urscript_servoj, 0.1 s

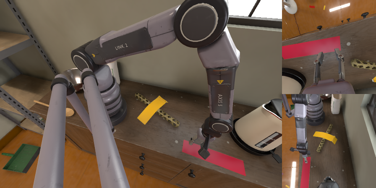R joints 50 59 97 1 24 79, 303 -353 59, 1 1 -100, -77 64 0, 35. Camera 12 -427 566, 27 62 -73, 92 -40 0
servoj([0.8655, 1.0226, 1.6977, 0.0229, 0.4209, 1.3841])
rq_move(158)

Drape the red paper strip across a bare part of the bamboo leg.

servoj([0.8765, 1.1035, 1.6416, 0.0037, 0.3918, 1.4691])
